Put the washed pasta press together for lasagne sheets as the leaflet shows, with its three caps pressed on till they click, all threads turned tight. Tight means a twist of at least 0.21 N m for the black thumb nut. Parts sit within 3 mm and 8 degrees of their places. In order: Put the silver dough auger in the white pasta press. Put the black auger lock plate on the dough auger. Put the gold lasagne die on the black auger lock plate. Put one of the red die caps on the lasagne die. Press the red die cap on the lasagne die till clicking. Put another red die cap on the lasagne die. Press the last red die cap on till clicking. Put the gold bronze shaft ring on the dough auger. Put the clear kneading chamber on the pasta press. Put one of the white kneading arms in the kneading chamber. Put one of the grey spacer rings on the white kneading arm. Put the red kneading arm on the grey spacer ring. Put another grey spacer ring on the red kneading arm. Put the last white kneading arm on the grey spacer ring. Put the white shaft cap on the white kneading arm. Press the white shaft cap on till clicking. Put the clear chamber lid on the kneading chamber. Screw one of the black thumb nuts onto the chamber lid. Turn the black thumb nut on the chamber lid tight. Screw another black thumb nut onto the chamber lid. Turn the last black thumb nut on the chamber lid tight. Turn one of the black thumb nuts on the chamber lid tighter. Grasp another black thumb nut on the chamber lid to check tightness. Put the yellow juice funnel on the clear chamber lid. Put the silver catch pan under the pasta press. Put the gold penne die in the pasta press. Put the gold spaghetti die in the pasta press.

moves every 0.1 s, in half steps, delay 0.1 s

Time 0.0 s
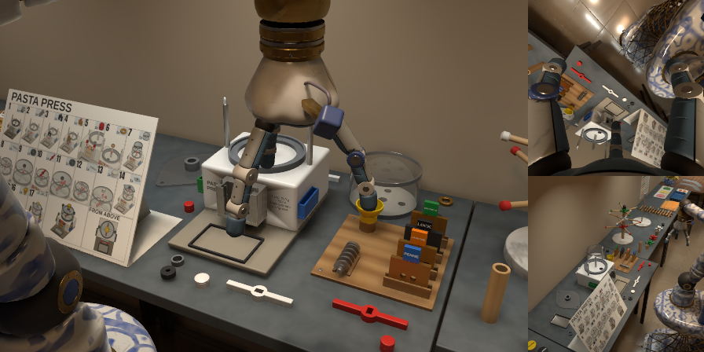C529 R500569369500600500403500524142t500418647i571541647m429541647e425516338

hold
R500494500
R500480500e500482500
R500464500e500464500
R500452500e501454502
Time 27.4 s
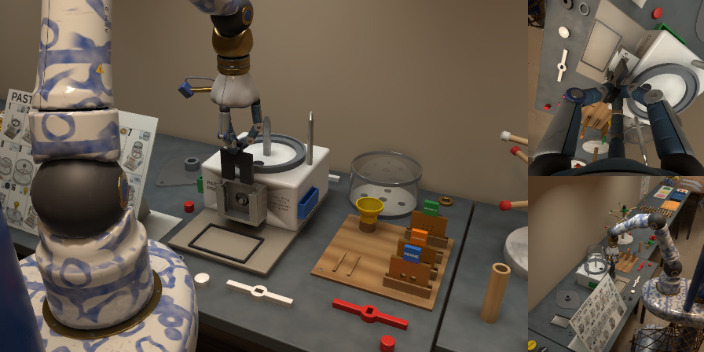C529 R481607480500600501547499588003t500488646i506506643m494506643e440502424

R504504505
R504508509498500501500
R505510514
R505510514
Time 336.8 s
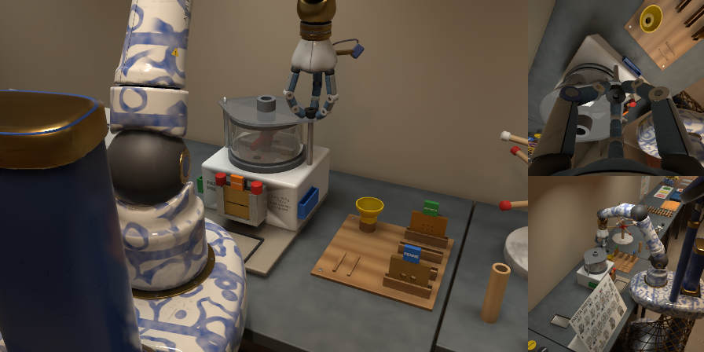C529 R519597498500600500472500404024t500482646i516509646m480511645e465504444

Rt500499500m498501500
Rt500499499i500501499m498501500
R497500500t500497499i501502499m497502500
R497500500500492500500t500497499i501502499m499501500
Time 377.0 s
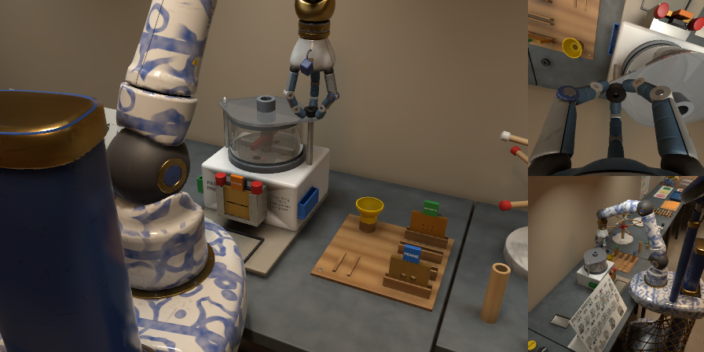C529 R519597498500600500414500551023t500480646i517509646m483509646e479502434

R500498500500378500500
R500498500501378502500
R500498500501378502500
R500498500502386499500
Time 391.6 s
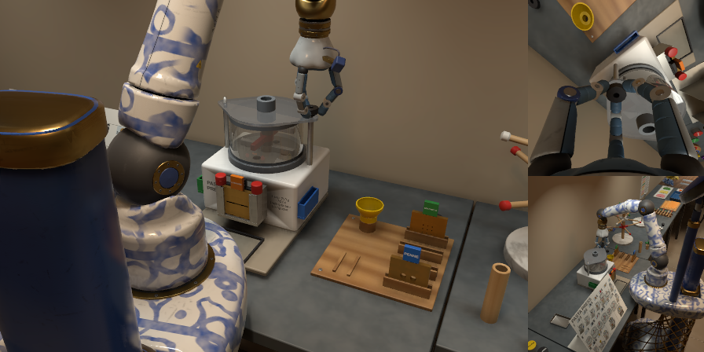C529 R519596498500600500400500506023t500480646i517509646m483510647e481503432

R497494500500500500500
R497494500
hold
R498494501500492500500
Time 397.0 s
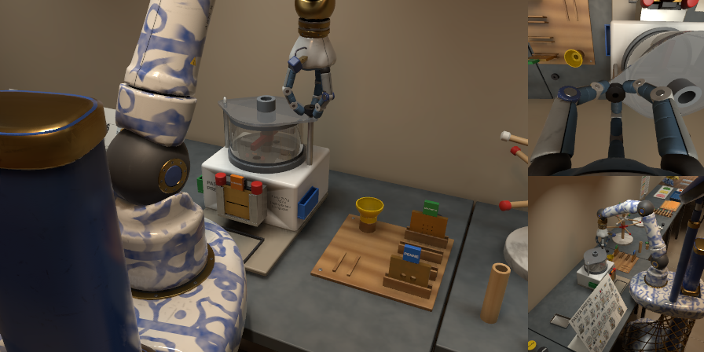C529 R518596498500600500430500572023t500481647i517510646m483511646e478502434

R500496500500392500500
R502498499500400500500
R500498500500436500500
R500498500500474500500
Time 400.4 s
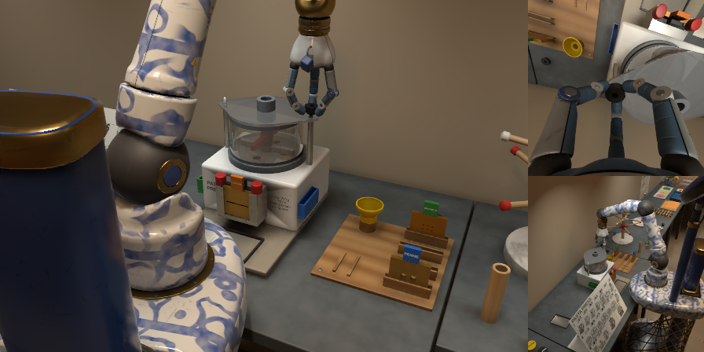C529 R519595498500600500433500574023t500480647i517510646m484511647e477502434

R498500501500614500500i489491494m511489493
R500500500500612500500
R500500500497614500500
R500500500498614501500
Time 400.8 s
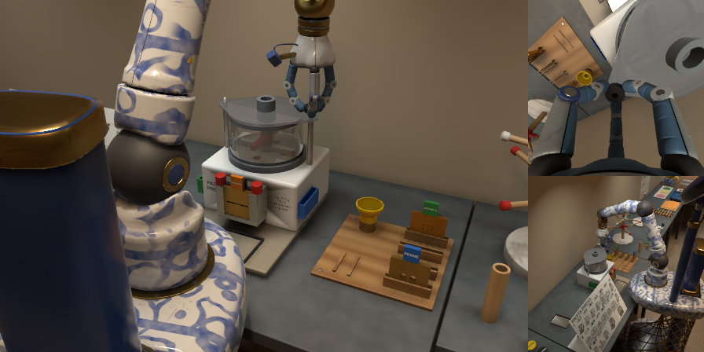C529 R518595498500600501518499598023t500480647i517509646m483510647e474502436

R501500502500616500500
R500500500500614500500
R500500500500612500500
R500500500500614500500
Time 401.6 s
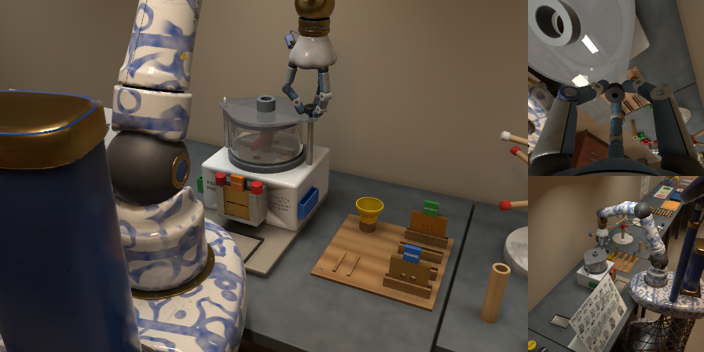C529 R519595498500600500597500474023t500480647i517509646m483510647e470503440

hold
R498502501500504500500
hold
R498502501
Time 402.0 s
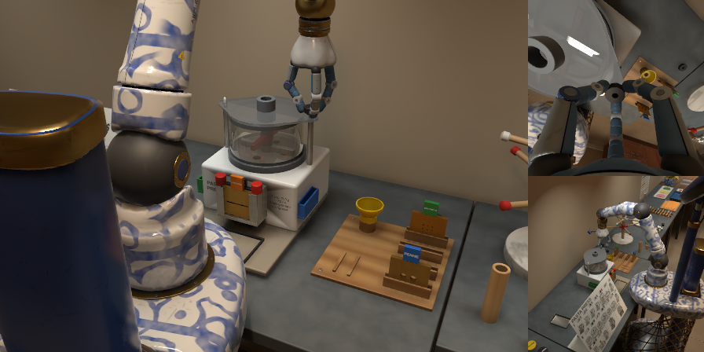C529 R519595498500600500589500454023t500480647i517509646m483510647e469503440

hold
hold
R498500501500500500500
R498500501500504500500
R498500501500510500500
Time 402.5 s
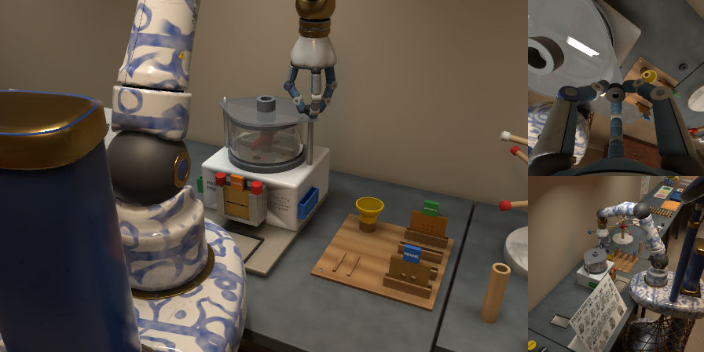C529 R519596498500600500588500453023t500481647i517510646m483511647e470503441

R498500501500516500500
R498500501500522500500
R498500501500526500500
R498500501500528500500
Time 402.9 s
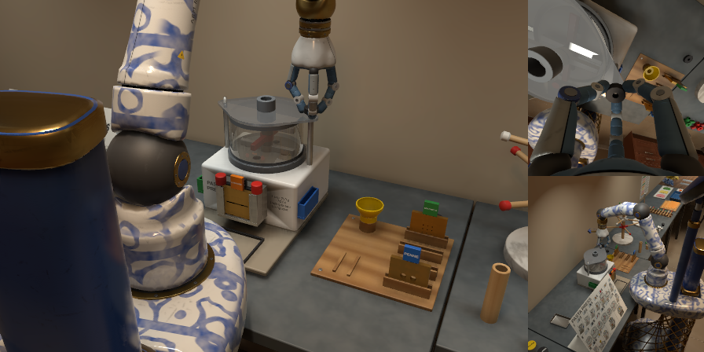C529 R519596498500600500579500439023t500481647i517510646m483511647e469503441

R498500501500530500500
R498502501499530498500
R498502501499528498500
R498500501500516500500
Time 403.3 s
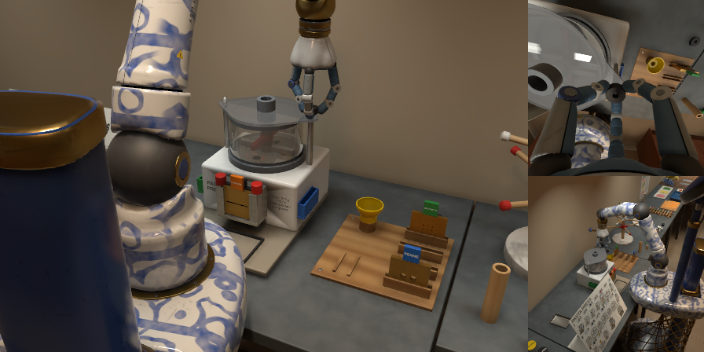C529 R519596498500600500566500425023t500481647i517510646m483511647e468503441

R498500501500506500500
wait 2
R500498503
R498496501
R498496501
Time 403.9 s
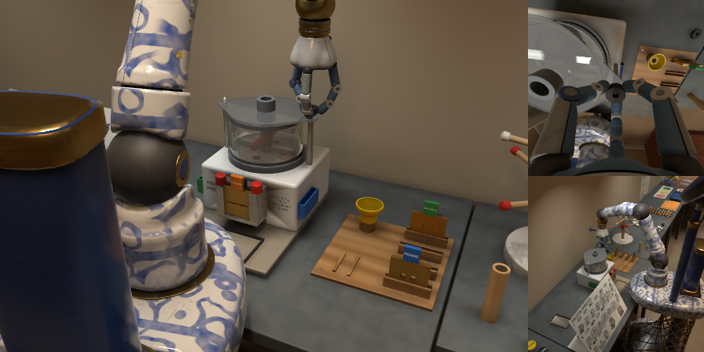C529 R519596498500600500562500422023t500481647i517510646m483511647e468503441

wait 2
R498498501500534500500
R498500501500568500500e498500501
R498500501500584500500
R501500502500586500500
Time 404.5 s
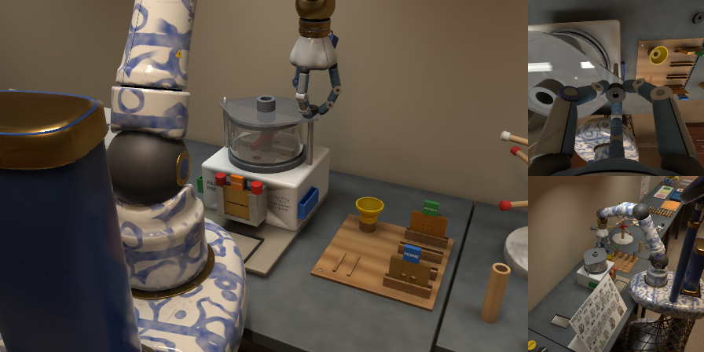C529 R519596498500600500542500409023t500481647i517510646m483511647e468503442

R500500503500586500500
R498500501500582500500
R500500500499552498500
hold
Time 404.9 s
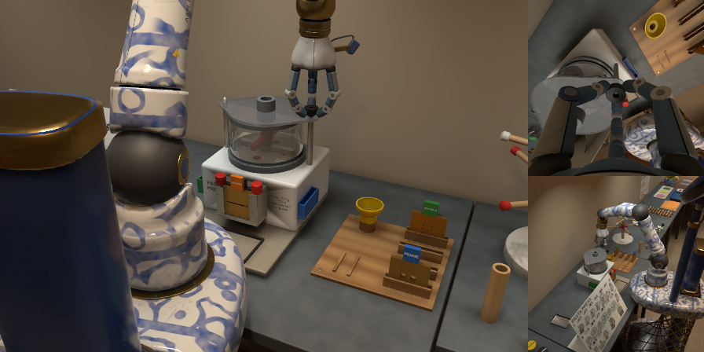C529 R519596498500600500483500401023t500481647i517510646m484511647e466503443

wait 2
Rt500506497i494495497m506494497
Rt500499500i499500500m501500500
Ri501500500m499500500
R500500503500494500500t500499500i501501500m498500500
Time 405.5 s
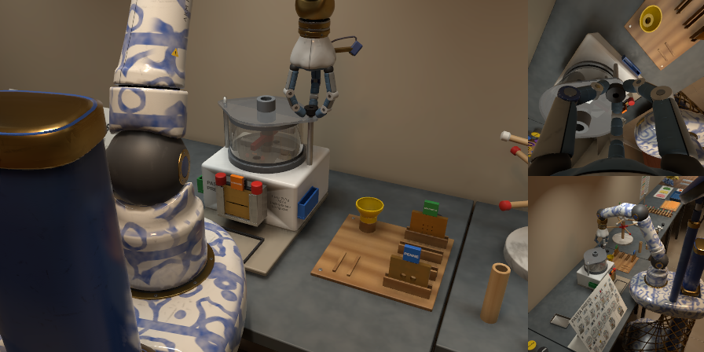C529 R519596498501600500475500403025t500480647i518510646m483512647e466503443

R500500503501456502500t500498500i502501500m498500500
R500500500501412502500t500497500i502501500m498501500
R502500499500390500500t500495500i504502500m496502500
R500498500500386500500i503501500m496501500
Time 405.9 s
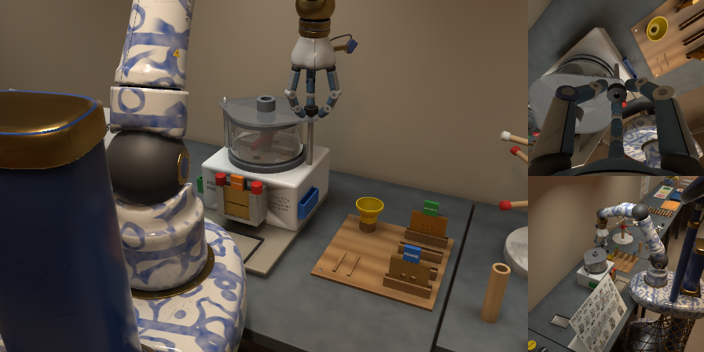C529 R519596498500600500516500401031t500477647i520512647m481513647e468503442

R498498501500386500500i502501500
R500500500501386502500
R500500500501386502500
R500500500503386500500
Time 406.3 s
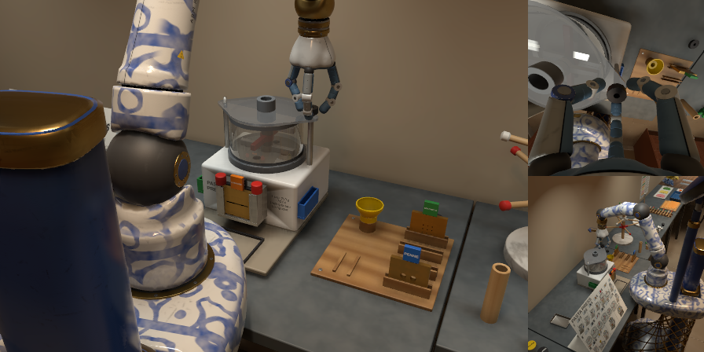C529 R519596498500600500584500446037t500474647i523513647m477514647e470503440

R500500500502386499500
R499498498500386500500
R497498500500386500500
R500500500500386500500
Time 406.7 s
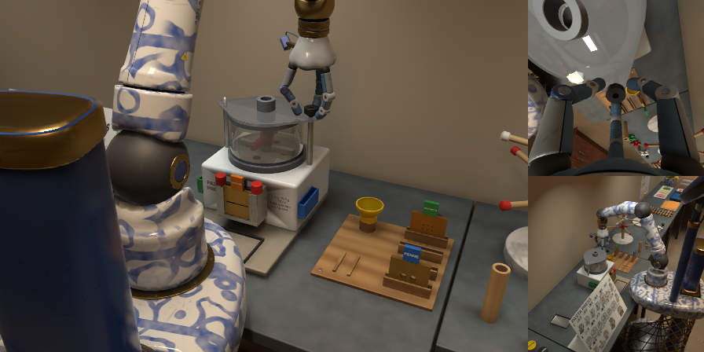C529 R518596498500600500597500525037t500474647i523513647m477514647e472502438

R500500500501386502500
R500500500501386502500
R499500498500386500500
R499500498500386500500
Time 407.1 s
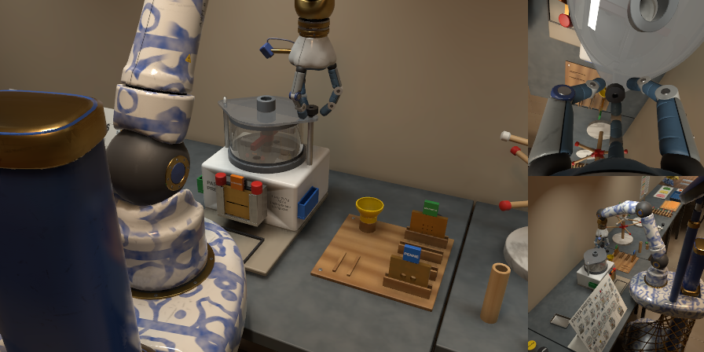C529 R518596498500600500556500583037t500474647i523513647m477514647e474502437

R500500500500386500500
R502500499501386502500
R502498499500386500500
R500498500500386500500
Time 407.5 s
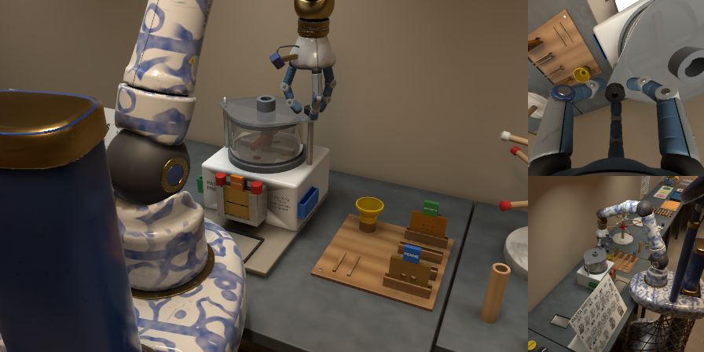C529 R518596498500600500477500597037t500474647i523513647m477514647e476502435

R500500500500384500500
R502500499501384502500
R502500499501386502500
R502500499502386499500
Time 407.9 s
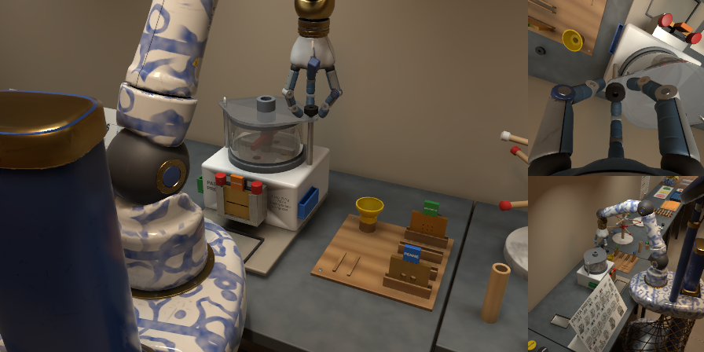C529 R519596498500600500408500538037t500474647i523513647m477514647e479502433

R500500500502388499500
R500498500500386500500t500503500i497499500m503498500
R501498502500384500500t500506500i495497500m505497500
R501500502500392500500m505497500
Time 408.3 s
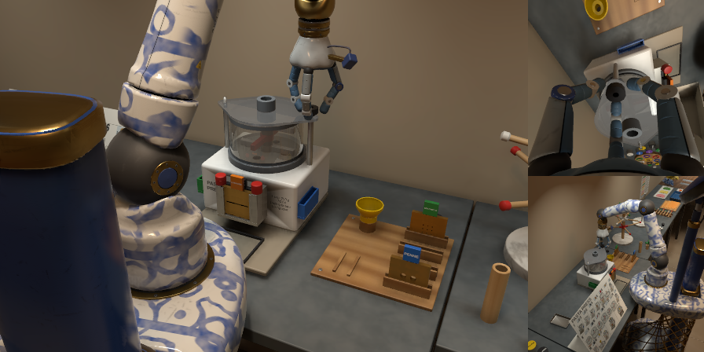C529 R519596498500600500409500458034t500476647i522513647m478513647e482503432

R500500500500432500500t500505500i495497500m505497500
Rt500505500i499500500m505497500
R500500500500496500500t500503499i497498499m504498498
R500500500501508502500t500506497i492495496m510495495
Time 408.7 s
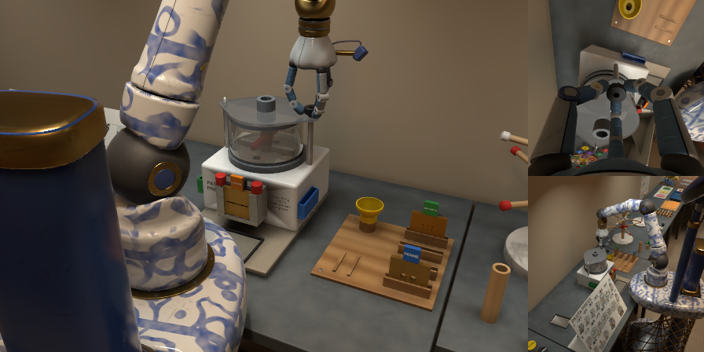C529 R519596498500600500433500426026t500480647i518511647m482511648e483503431

R499500498500546500500t500510495i487492493m514492492
R499500498500588500500t500511495i486492493m515492492
R499500498500610500500t500509495i488494494m513492493
R499500498500616500500t500510495i486495494m513491493
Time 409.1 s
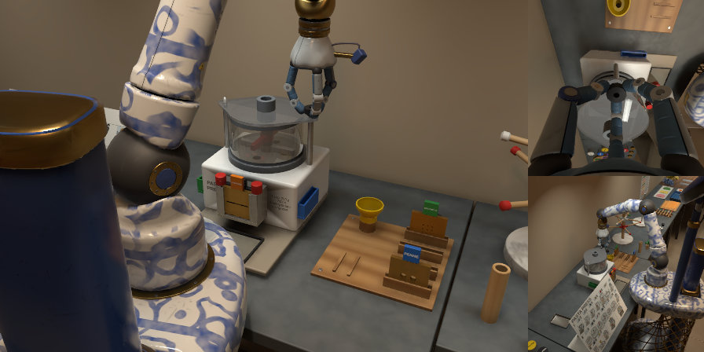C529 R519596498500600500414500450023t500481647i518509646m483511647e482503432

R497498500498614501500
R497498500498616501500
R498498501499614498500
R497498500499614498500
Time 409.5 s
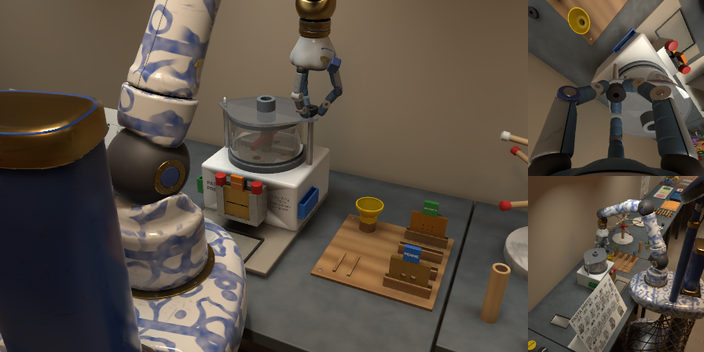C529 R519596498500600500408500540023t500481646i518509646m483510647e478502434

R498500501500614500500
R498500501500614500500
R498498501500614500500
R498498501500614500500
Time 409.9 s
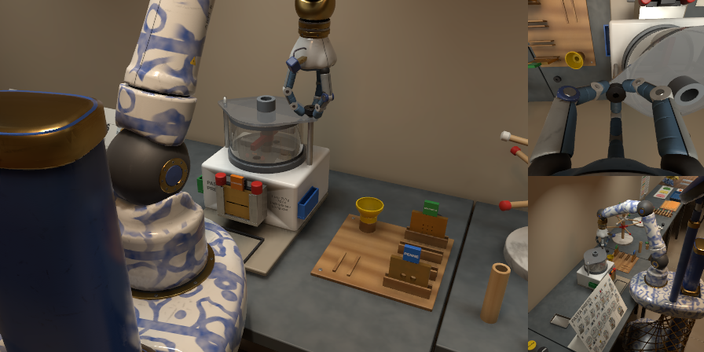C529 R519596498500600500468500595023t500481646i517509646m483510647e476502435

R498500501500616500500
R498500501498616501500
R500500503498614501500i486496494
R500500503500612500500
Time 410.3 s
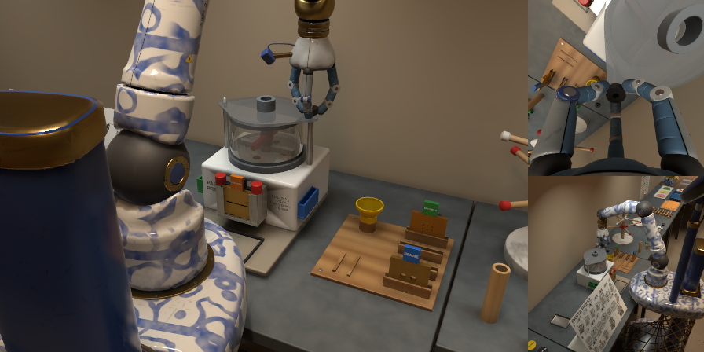C529 R518596498500600500548500588023t500481646i517509646m483510647e474502437

R500498503500614500500
R501498502500614500500
R501500502499616498500
R501500502499616498500
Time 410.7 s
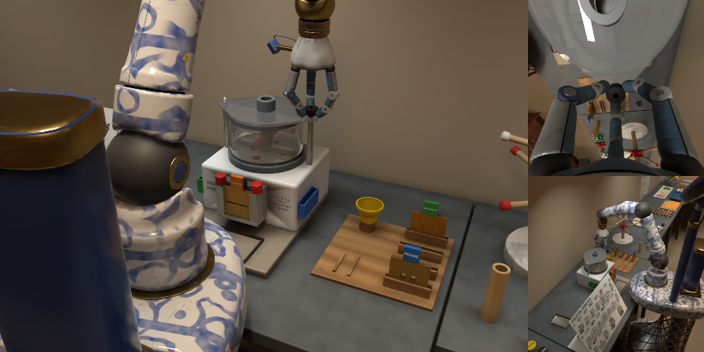C529 R518596498500600500594500534023t500481646i516509646m482510647e472502439

R501500502500614500500
R500500500500614500500e495500504
R500500500500614500500
R500500500500614500500
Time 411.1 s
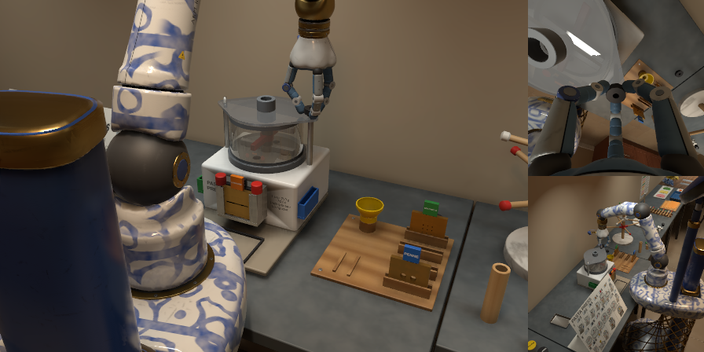C529 R519596498500600500588500453023t500481646i516510646m482510647e470503440

R500500500500616500500
R500500500498614501500
R500500500498614501500
R500500500499608498500
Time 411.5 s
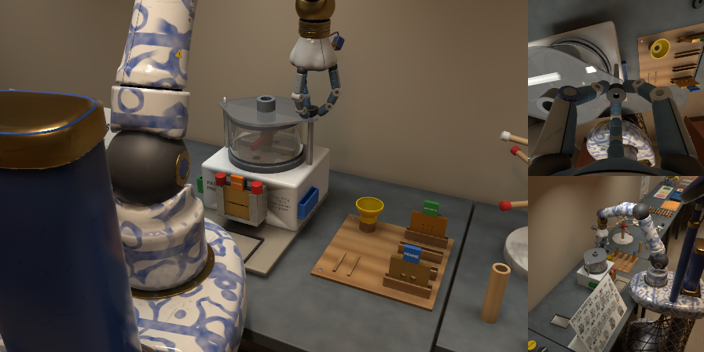C529 R519596498500600500515500401023t500481646i517510646m482510647e467503443

R500500500499570498500
R500500500500526500500
Rt500508497i489496495m513492494
Rt500506498i491498496m510493495
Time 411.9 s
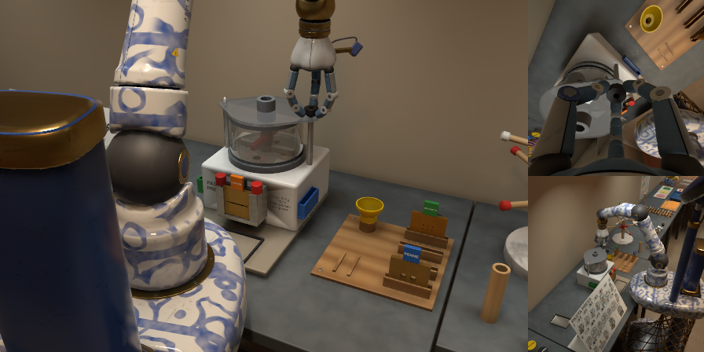C529 R519596498500600500474500403023t500481646i517510646m482510647e466503444

Rt500505498i493498497m508495496
Rt500502499i497499499m503498499
Rt500500499i499500500m499500500
Rt500499500i501500500m499500500
R500500500500492500500t500498500i501501500m499501500
R500500500500454500500t500498500i502501500m498501500
R500500500500412500500t500495500i504503500m496502500
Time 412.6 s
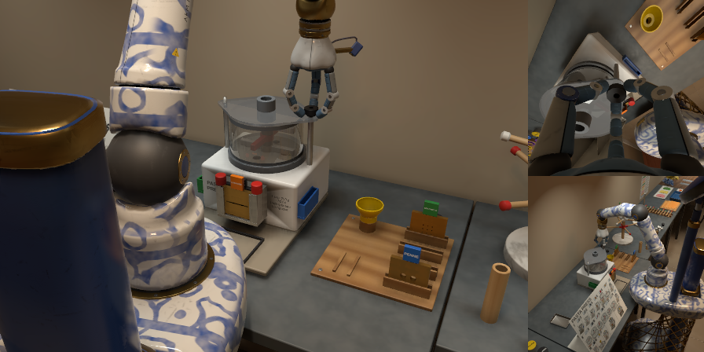C529 R519596498500600500480500402028t500479646i519511647m480511647e466503443

R500498500500390500500i504502500
R500498500500388500500
R500498500501386502500
R498500501501386502500t500499500
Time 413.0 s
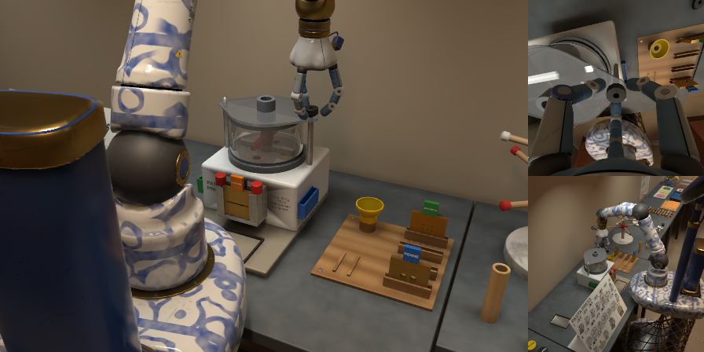C529 R519596498500600499546499411036t500474646i522513647m477513647e468503442

R500500500503386500500
R500500500503386500500
R499500498500386500500
R499500498500384500500
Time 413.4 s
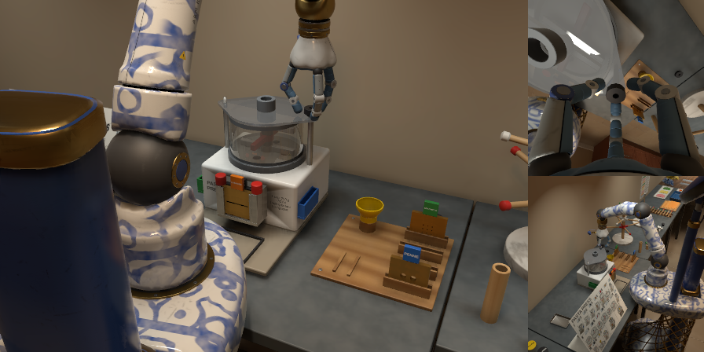C529 R519596498500600500599500483037t500474646i523513647m477513647e471502439

R498498501500386500500
R500498500500386500500
R500500500501384502500
R499500498501386502500
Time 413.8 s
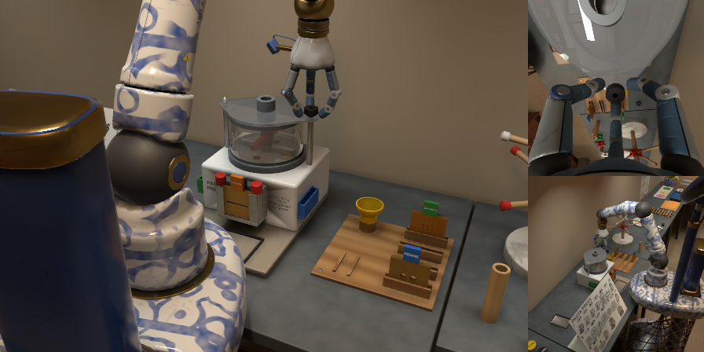C529 R518596498500600500585500553037t500474646i523513647m477513647e473502438

R499500498500386500500
R499500498500384500500
R500500500500384500500
R502500499501386502500
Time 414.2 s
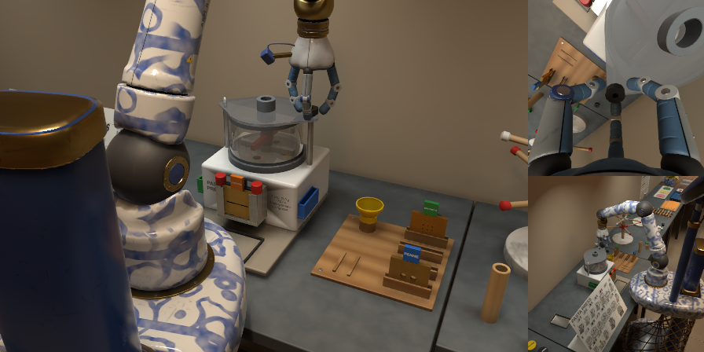C529 R518596498500600500507500600037t500474646i523513647m477513647e476502436

R502498499501386502500
R500498500500386500500
R500500500502386499500
R502500499500386500500
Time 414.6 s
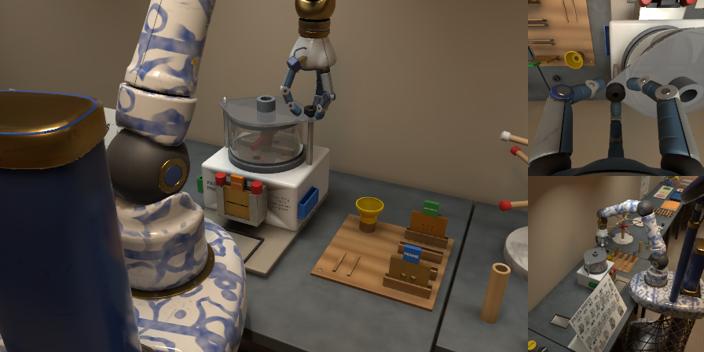C529 R518596498500600500439500580037t500474646i523513647m477513647e477502434

R502500499500386500500
R501500502500386500500
R500500500501386502500
R502500499501386502500t500502500i498499500m504498499
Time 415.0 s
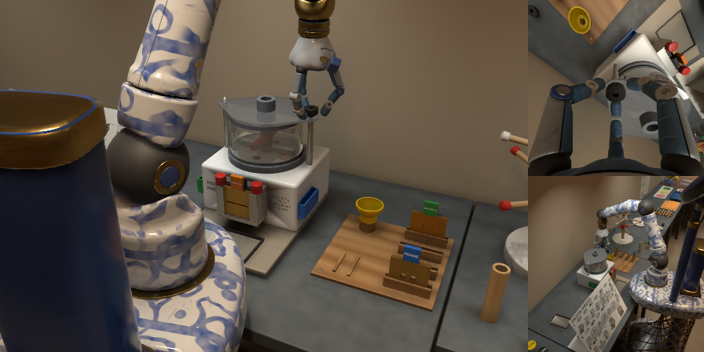C529 R518596498500600500400500499037t500473646i523513647m477513647e481503433

R502500499500386500500t500504500i496498500m505497499
R500500500502394499500t500504500i496498500m505497500
R500498500500432500500t500504500i496498500m504498500
R500498500500474500500t500504500i496497500m504498500
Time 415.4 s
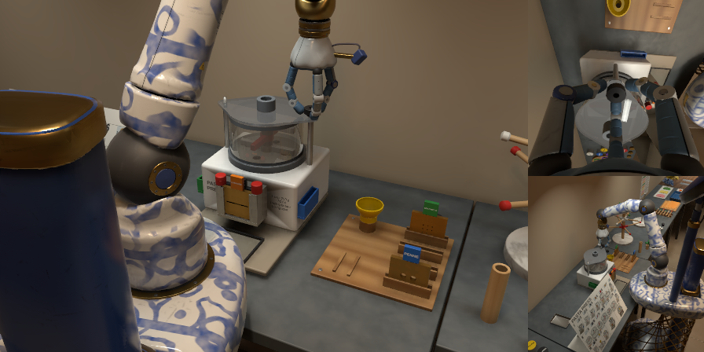C529 R519596498500600500429500429029t500477646i520511647m481511647e483503431

Rt500504500i496497500m501500499
R500500500500508500500t500502500i499500500
R502500499500546500500t500503498i494497497m507497497
R500500500500588500500t500507497i489494495m513494495
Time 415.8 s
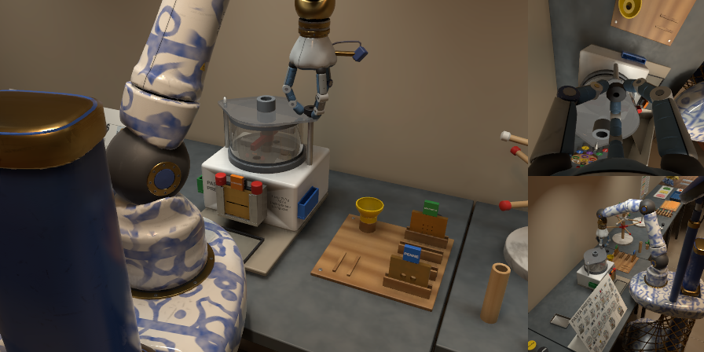C529 R519596498500600500429500429026t500480647i518510647m481511647e483503431

R499500498500610500500t500507497i489494495m513493495
R499500498500616500500t500508496i487494493m512493494
R499500498500614500500t500510496i486494493m513492494
R499500498500614500500i485494493m514492493
